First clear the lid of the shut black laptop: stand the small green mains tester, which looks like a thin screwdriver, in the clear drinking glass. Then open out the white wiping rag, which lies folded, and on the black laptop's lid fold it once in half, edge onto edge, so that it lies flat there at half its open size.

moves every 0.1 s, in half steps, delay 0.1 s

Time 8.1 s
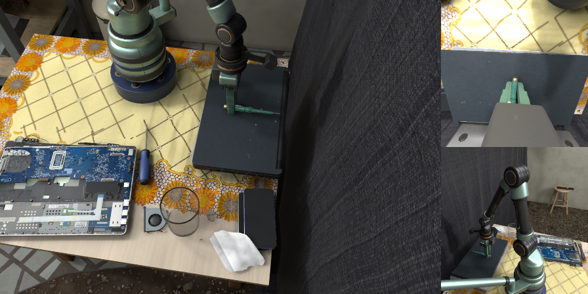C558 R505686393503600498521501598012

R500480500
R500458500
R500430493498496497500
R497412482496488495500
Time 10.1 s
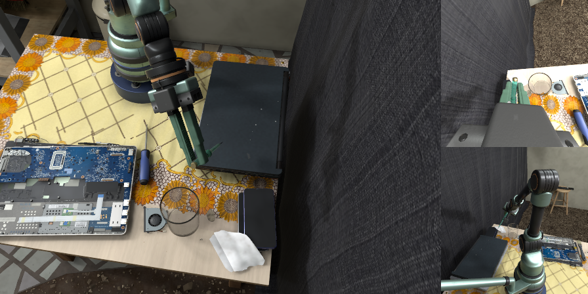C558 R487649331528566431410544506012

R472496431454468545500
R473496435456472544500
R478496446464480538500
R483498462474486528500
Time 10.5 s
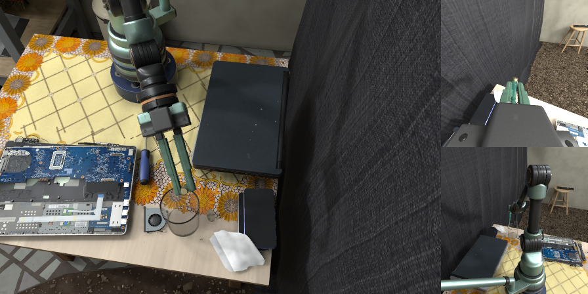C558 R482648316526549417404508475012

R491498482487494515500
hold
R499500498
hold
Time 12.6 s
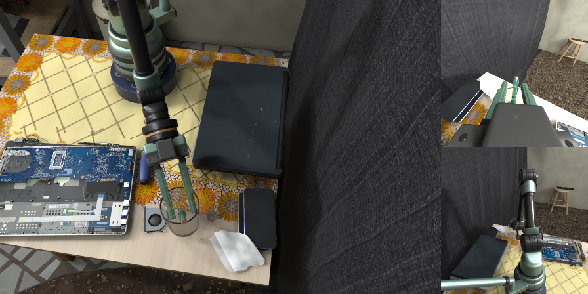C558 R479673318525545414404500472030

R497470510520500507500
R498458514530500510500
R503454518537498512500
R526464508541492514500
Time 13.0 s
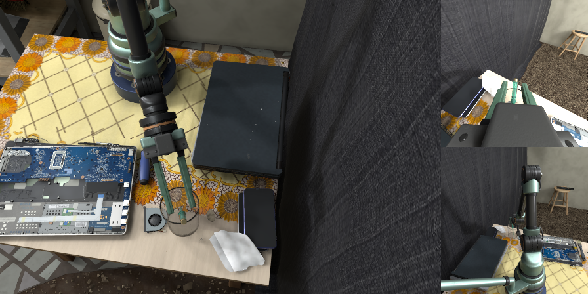C558 R479666320523559423404500472030

R554484494545486516500
R578506483546482517500
R588520477546480520490
R590534476543480520500
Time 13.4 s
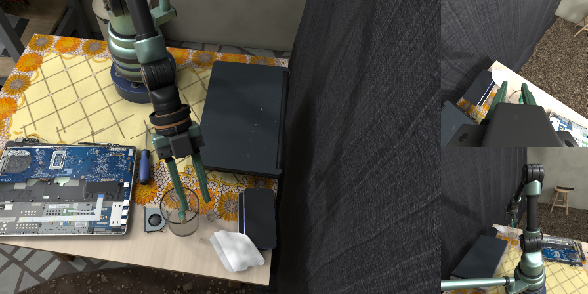C558 R491663318521583447408499462030

R587544476540480519500
R580556479535482519500
R567570481529486515500
R546572487521492511500
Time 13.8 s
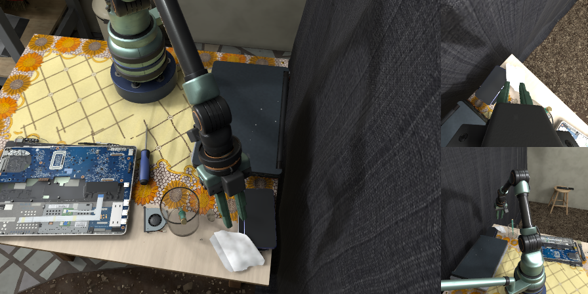C558 R506671313514595472413498451020

R524562494509496505500
R507540500
R502518499
hold
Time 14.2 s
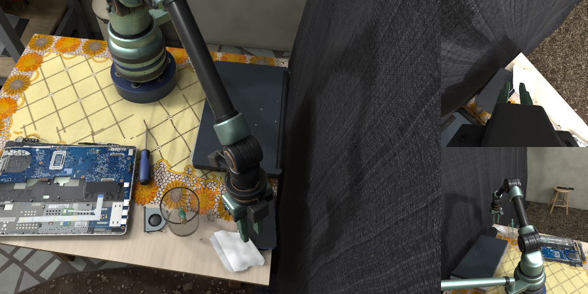C558 R512684312510598482415499447020

hold
hold
hold
R499518498
R499536496500502500500
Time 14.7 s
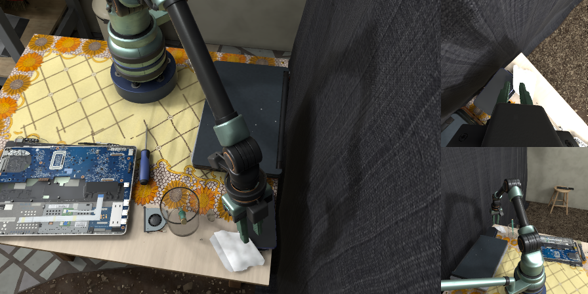C558 R512685312510598482415499447020

R498542494
R498538497
R497532500
R500524500
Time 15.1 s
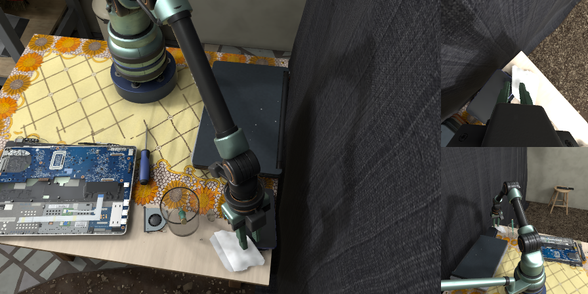C558 R512693311510598482415499448020

R500514500
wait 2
R500504500
R500502500500500500490
hold
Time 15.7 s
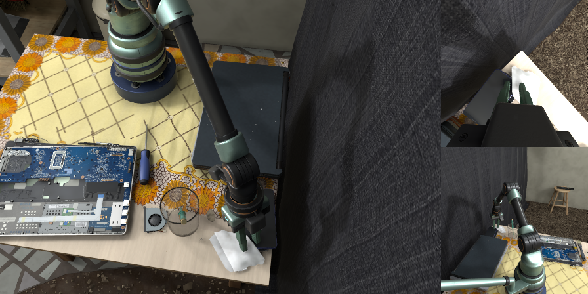C558 R512694311510598482415499448020

R498502501500500500480
hold
hold
hold
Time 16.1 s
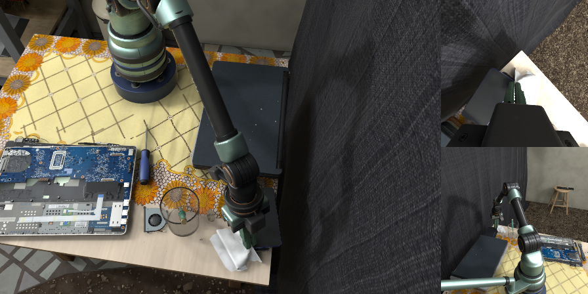C558 R512694311510598482415499448002

R500498500
R497484500500502500500
R495464496
R493446498
R494434499501498502500
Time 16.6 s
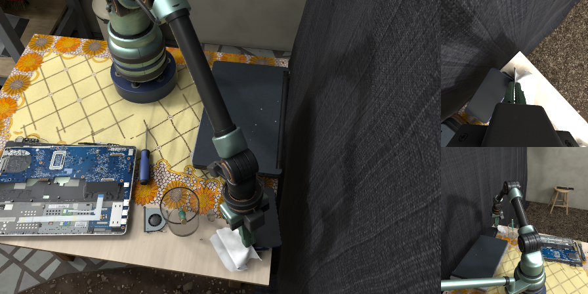C558 R511690310510598481414499449002

R497426510501492502500
R499420518500486503500
R501418527500482503500
R502420529500480503500
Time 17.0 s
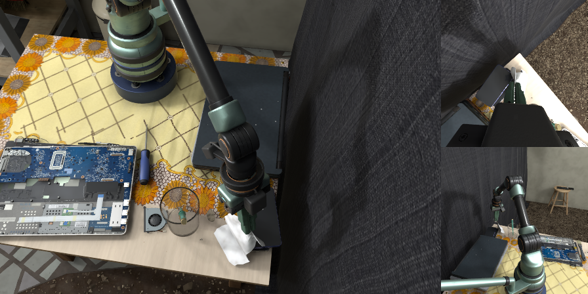C558 R510674313510598482418498443002

R504436525500484503500
R502456519498488501500
R502478509
R502492503500496500500
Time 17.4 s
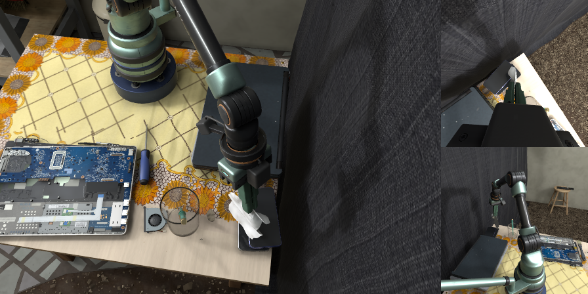C558 R511662318511598482424496435002

hold
hold
hold
R496502518500486503500
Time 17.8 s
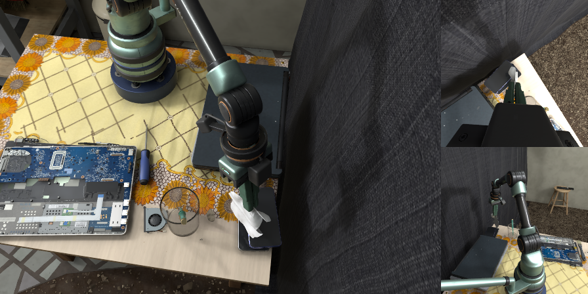C558 R511661318510598482425496434002

R494506538496468505500
R492508559495448509500
R492510575495436509500
R492512587494432512500
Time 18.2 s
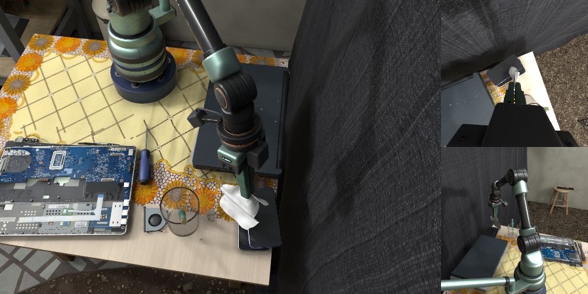C558 R509663329511598482451490414002

R493516596495436509500
R499518597498454507500
R506522596500472503500
R512526594503488500500
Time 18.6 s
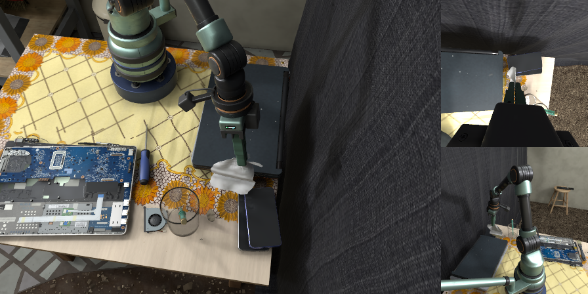C558 R509667348513598483483485403002

R515530592503496498500
R517534591503500498500
R516538586503500498500
R516542583503500498500
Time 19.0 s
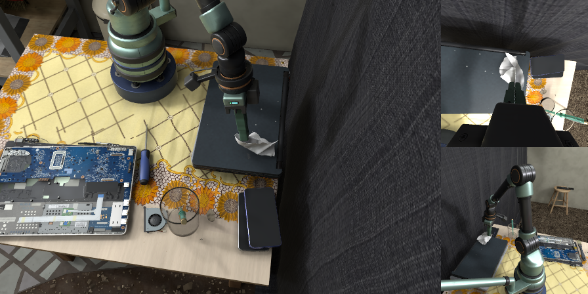C558 R511674366515598485485487402002

R515542582503500498500
R513536576503500498500
R513530569504498499500
R512524561504498499500
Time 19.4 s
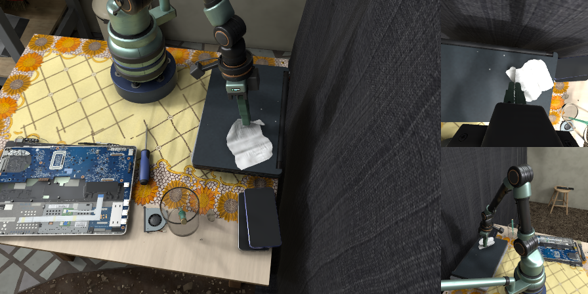C558 R514682381517598487485490402002

R510520555
R509516544503500498500
R507514535502500499518
R505508526502500499500
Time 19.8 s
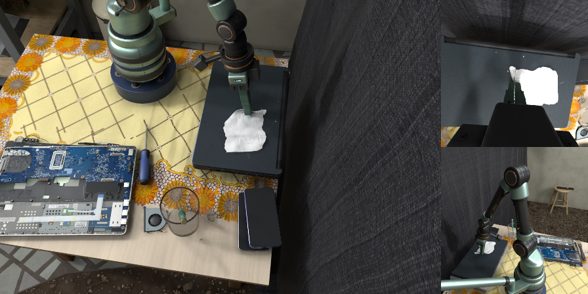C558 R515685391518598489485492401007

R503502518
R504502515
R503498513
R503484510
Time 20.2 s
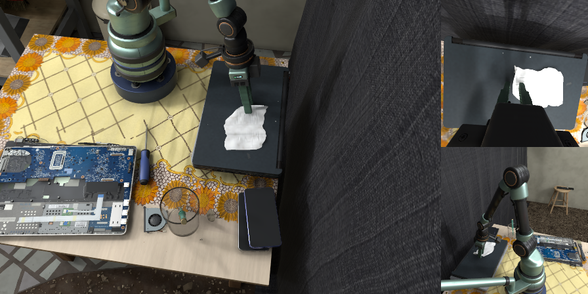C558 R516686394518598490485493401020

R502468503501502502504
R497456482503506508500
R491452459508510514500
R486456440510514520500
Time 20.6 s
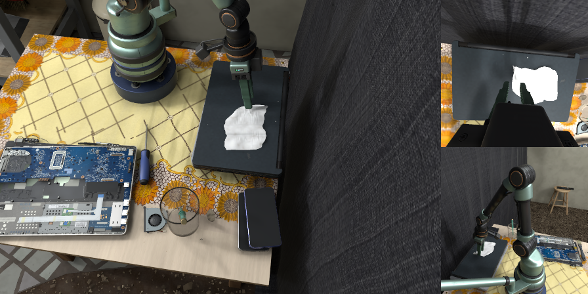C558 R515677390513599492482495402024

R483464432513516520500
R484474444511512517500
R491482462509508511500
R495492481
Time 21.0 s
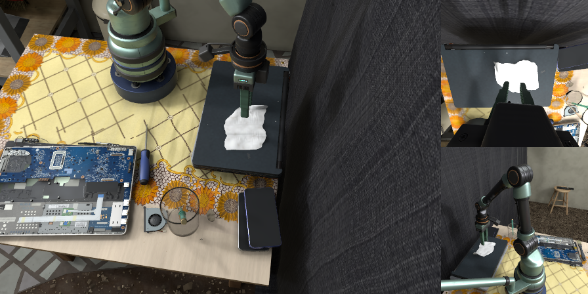C558 R512672380502600499474499403024

R498498494501502502500
R500500500
hold
hold
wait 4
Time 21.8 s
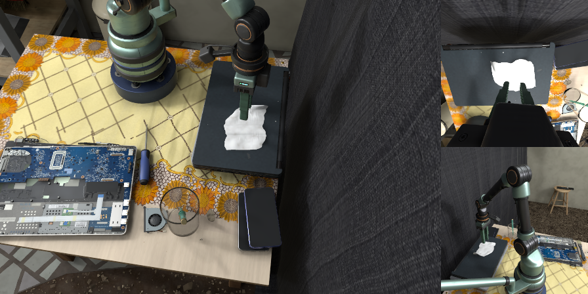C558 R512671378500600500473500404024

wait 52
R500502500500498500500
R500514500500490500500
R500530500500480500500
R501546502500468500500
R501554502500464500500
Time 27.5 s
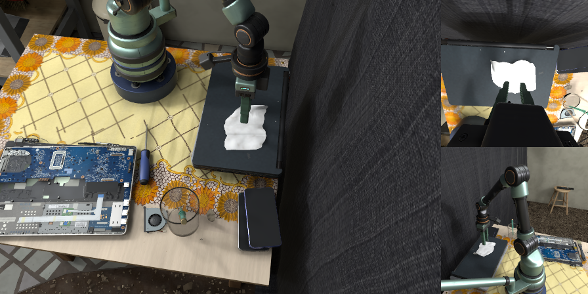C558 R512675378500600500482500402024

R500548500500472500500
R500536500500482500500
R500526500
R500520500500498500488
